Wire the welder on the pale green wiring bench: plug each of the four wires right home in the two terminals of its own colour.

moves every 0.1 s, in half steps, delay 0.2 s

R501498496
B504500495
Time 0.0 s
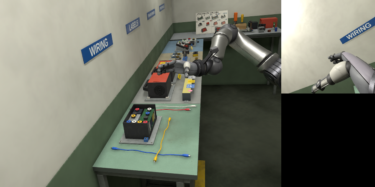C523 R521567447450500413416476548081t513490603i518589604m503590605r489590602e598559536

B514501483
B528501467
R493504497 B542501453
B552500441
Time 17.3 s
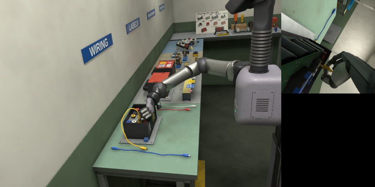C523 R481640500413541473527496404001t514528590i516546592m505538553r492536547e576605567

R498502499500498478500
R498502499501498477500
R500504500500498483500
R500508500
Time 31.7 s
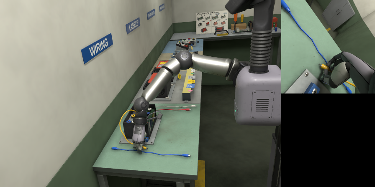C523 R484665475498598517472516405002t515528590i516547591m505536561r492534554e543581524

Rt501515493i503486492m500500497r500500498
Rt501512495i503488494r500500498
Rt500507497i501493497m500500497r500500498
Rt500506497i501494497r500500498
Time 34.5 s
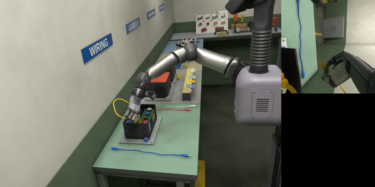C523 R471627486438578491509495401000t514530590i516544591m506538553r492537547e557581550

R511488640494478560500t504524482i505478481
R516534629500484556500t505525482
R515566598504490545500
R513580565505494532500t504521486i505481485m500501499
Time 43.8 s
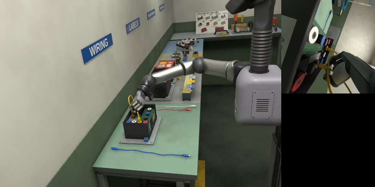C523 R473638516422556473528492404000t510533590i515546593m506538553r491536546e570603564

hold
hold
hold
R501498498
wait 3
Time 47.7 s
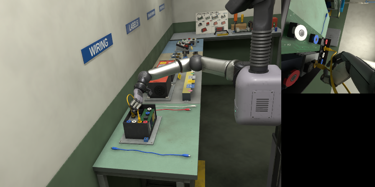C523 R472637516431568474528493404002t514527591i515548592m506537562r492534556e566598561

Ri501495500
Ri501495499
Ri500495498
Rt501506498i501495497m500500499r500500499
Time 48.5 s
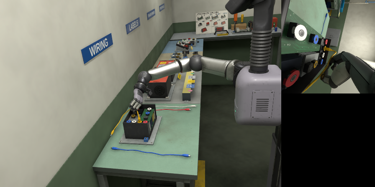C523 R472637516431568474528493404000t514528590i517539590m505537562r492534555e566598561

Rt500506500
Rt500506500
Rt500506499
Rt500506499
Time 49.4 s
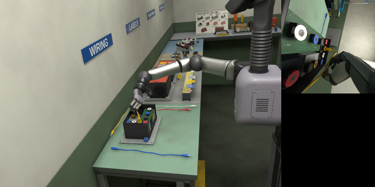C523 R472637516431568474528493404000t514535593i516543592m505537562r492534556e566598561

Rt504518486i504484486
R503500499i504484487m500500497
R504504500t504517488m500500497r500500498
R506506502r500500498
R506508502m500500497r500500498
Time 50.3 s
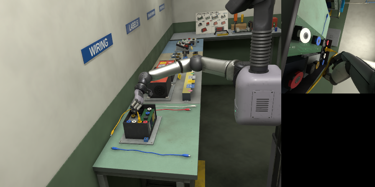C523 R473639517431568474528493404000t514536591i516542592m505537555r492534550e567599562

R500508500m500500498
Rm500501498
Rr500501499
hold
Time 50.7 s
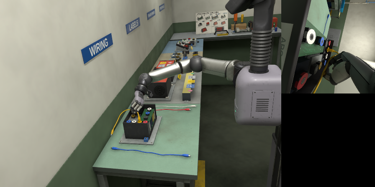C523 R473641517431568474528493404000t514536591i516542592m505537553r492535548e566600561

Rr500501499
hold
hold
hold
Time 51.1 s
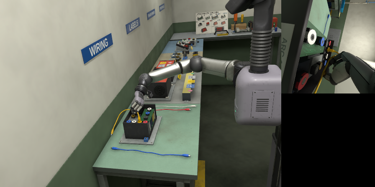C523 R473641517431568474528493404000t514536591i516542592m505538552r492536547e566600561

hold
hold
hold
hold
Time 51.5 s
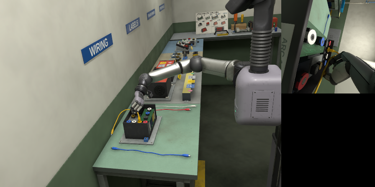C523 R473641517431568475528493404000t514536591i516542592m505538552r492536547e566600561

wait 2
R503498497t503514490i503487489m500500501
R503498497500502500500t502503496i501498496m500500502r500499503
R503494499500506500500t501489499i499511499m500497506r500499504
R503488497500512500500t500484501i498516500m500499508r500497506
R503480497500522500500t500482502i497517501m500499507r500498506
R505474498502530501500t500486501i498514500m500501505r500499505
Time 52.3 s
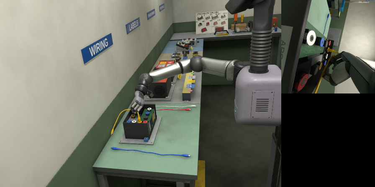C523 R473640517431568476526493404002t514529590i516550591m505536558r492534551e567599562

R508466497503542499500t500491499i498509500
R509458499503550499500t500495499
R505446504504550491500t500505498i501495499m500500499r500501499
R499440514505546481500t500514497i502487496m500500497r500500498
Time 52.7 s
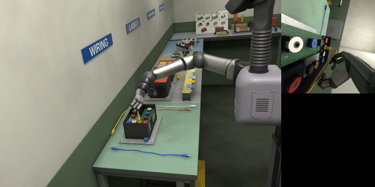C523 R474637518428569489509494401023t514515591i513564591m505537562r492533556e571596564

R492440525505534472500t500504500i501496500m500499500r500501500
R488446530502524467500i500500501m500500501r500500501
R489456528502514468500t500503500i500496500m500500499r500500499
R489466522501508475500t500497501i500500501m500500501r500499500
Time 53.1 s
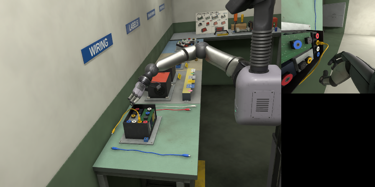C523 R473627522437577509483497401013t514522590i515558590m505536562r492534555e572580562

Rt500498501i500502501m500500501
Rr500500501
Rt500499500
hold
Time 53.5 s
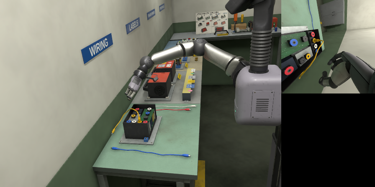C523 R472623525446584511479500402015t514520591i514558591m505536562r492533555e570577559

hold
R493506502500502496500
R484516507497504490500
R471530514496506483500
R459544522495506479500
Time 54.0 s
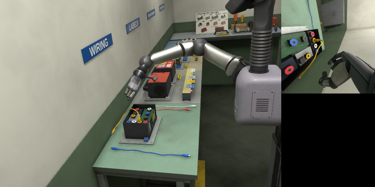C523 R471624525448585511478500402015t514520590i514559591m505537562r492534555e568577558

R453562527494508476500
R451574526494508476500
R460578519495508479500
R472572511497506486500
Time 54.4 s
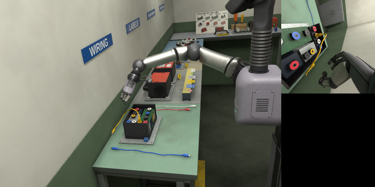C523 R464633530460591510475500403015t514520590i514559591m505537562r492534555e559584552

R483560504497504490500
R491544501
R496526500
hold
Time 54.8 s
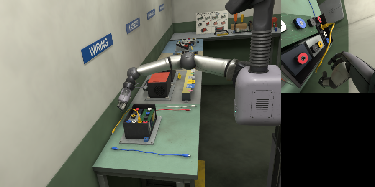C523 R461644531467594509472500404015t514520590i514559591m505537562r492534555e552591546

R501502498
hold
hold
R505504504
R508510512
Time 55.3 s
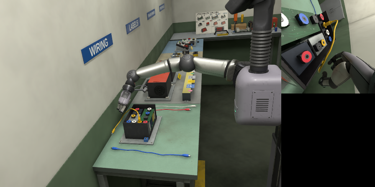C523 R460646531467594509472500404015t514520590i514559591m505537562r492534555e551592546

R511518515
R510520513
R509520506
R506516500
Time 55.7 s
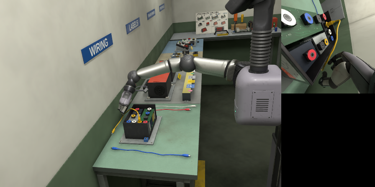C523 R462649534467594509472500404015t514520590i514559591m505537562r492534555e552593547

R503510499502500501500
hold
hold
hold
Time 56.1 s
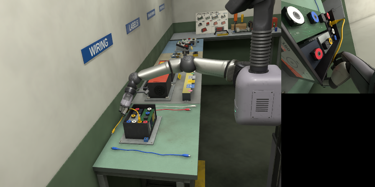C523 R462651534467594510472500404015t514520590i514559591m505537562r492534555e553594548

hold
Rt500505500i500495500
hold
Ri500495500
Rt501502500i501495500
Ri501495500
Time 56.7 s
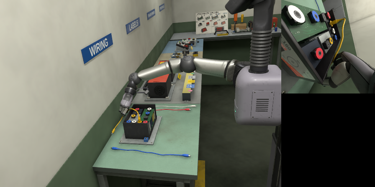C523 R462651534467594510472500404010t514524590i514555592m505536562r492534555e553594548

Rt500501500i500495500
Rt500502500i500495500
Rt500503500i501495500
Rt500503500i501495500
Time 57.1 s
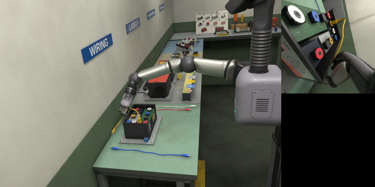C523 R462651534467594510472500404006t515525591i515550592m505536562r492534555e553594548

Rt500504500i501495500
Rt500504500
Rt500504500
Rt500504500i501495498
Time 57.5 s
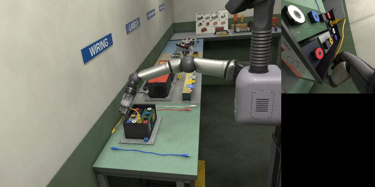C523 R462651534467594510472500404000t515529591i516544592m505536562r492534555e553594548

Rt500505500
Ri500495498
Rt500503498i500497498
Rt501508495i501492494m500500498r500500498
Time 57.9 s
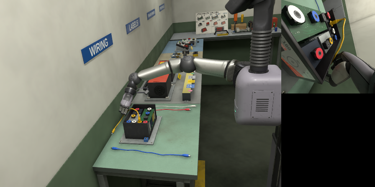C523 R462651534467594510472500404000t515531592i517543593m505537562r492534555e553594548

Rt501512492i502488491m500500497
Rr500500497
Rm500500497
Rm500500497r500500498
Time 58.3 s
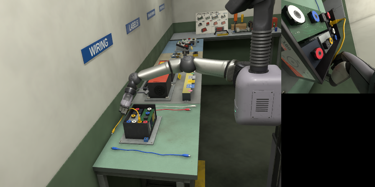C523 R462651534467594510472500404000t514533590i516541591m505537560r492534554e553594548

Rt502511495r500500498
Rm500500497r500500498
Rt502511494r500500498
Ri502490493m500500498r500500498
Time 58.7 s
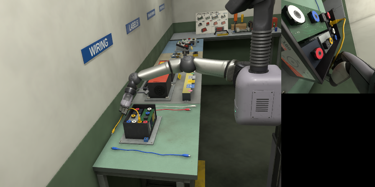C523 R462651534467594510472500404000t514534590i517540591m505537557r492534551e553594548

Rm500500498r500501498
Rm500500498r500501498
Rm500501498
Rr500501499
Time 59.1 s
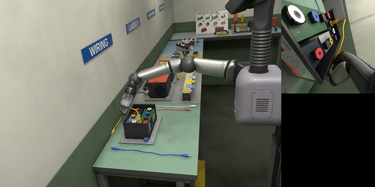C523 R462651534467594510472500404000t514534590i516541591m505537553r492535548e553594548

Rr500501499
Rr500501499
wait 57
R501488496499500502500
R502476494500500504500
R502460494502500507500
R503444493505500510500
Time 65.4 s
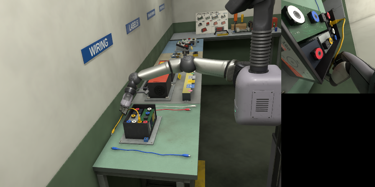C523 R462650534467594510472500404000t514534590i516541591m505538553r492536547e553594548

R504428491506500513500
R503412486506498517500e528456522
R500404478507494520500e526458517
R497402471509492521500
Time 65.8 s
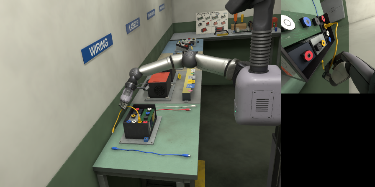C523 R462640533460591512472500404000t514534590i516541591m505538553r492536547e556587551

R495406459511488521500
R492410450512484524500
R492416439512480524500
R490422432513476522500
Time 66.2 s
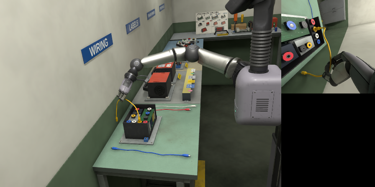C523 R461624528449585514478503403000t514534590i516541591m505538553r492536547e559580552

R490434423514472519500
R491446415513468516500
R491460415512468513500
R493474420509468510500
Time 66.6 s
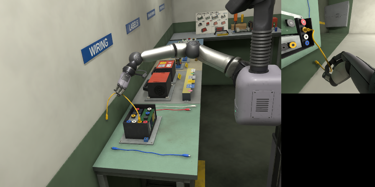C523 R459613516438577511492508401000t514534590i516541591m505538553r492536547e558576548

R494484433509474506500
R497490447507478505500
R499492465
hold
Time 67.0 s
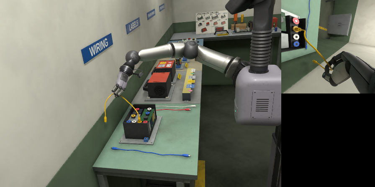C523 R457609505433574505507513401000t514534590i516541591m505538553r492536547e554575543

hold
hold
hold
hold
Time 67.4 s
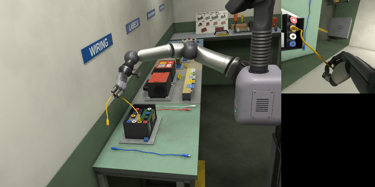C523 R457609502432573503510514401000t514534590i516541591m505538553r492536547e554575542

hold
hold
hold
hold
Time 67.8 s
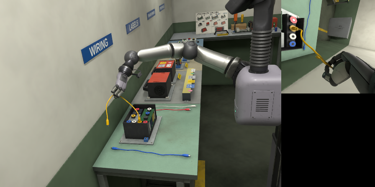C523 R457609502432573503510514401000t514534590i516541591m505538553r492536547e554575542

hold
hold
hold
hold
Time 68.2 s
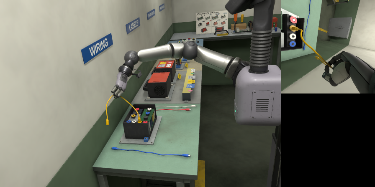C523 R457609502432573503510514401000t514534590i516541591m505538553r492536547e554575542

hold
hold
hold
hold
hold
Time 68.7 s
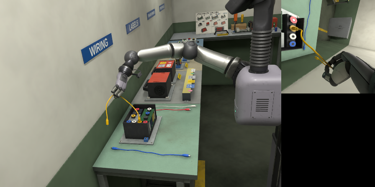C523 R457609502432573503510514401000t514534590i516541591m505538553r492536547e554575542

hold
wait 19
R503500488503496499500
R505502476503490499500
R507504460504484500500
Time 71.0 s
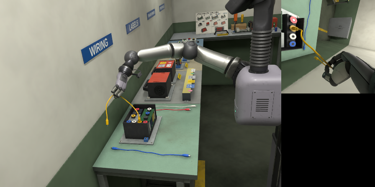C523 R457609502432573503510514401000t514534590i516541591m505538553r492536547e553575542

R508504447506478500500
R511506433510472502500
R514508420512468503500
R519516415512464503500
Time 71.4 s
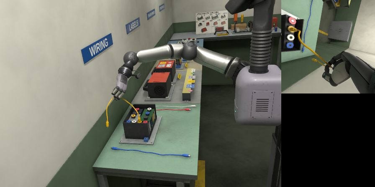C523 R458610496432573499519516403000t514534590i516541591m505538553r492536547e551575538

R525522415513462501500
R532532420513462501500
R536538426515464500500
R542546433516464498500
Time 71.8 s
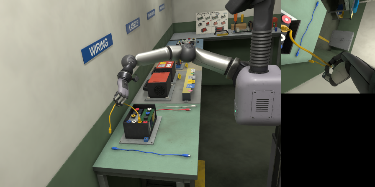C523 R461613483432573491537523410000t514534590i516541591m505538553r492536547e548576532

R543550440516466498500e488514482
R542548448513470499500e489516489
R537544455512474498500
R531534465509480499500
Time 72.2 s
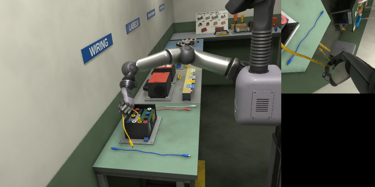C523 R467620472436575484555530422000t514534590i516541591m505538553r492536547e546578529

R524524473507484498500
R516514482
hold
hold
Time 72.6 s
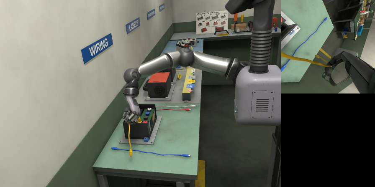C523 R472626467438576480563533430000t514534590i516541591m505538553r492536547e545579528

hold
hold
hold
hold
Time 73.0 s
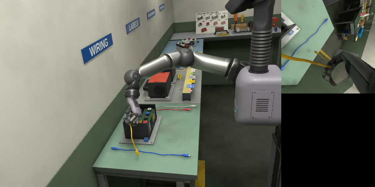C523 R472627466439576480564534431000t514534590i516541591m505538553r492536547e545579528

hold
hold
hold
hold
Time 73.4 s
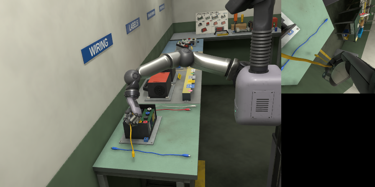C523 R472627466439576480564534431000t514534590i516541591m505538553r492536547e545579528

hold
hold
hold
hold
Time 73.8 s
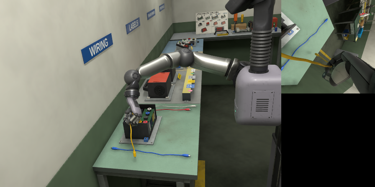C523 R472627466439576480564534431000t514534590i516541591m505538553r492536547e545579528

hold
hold
hold
hold
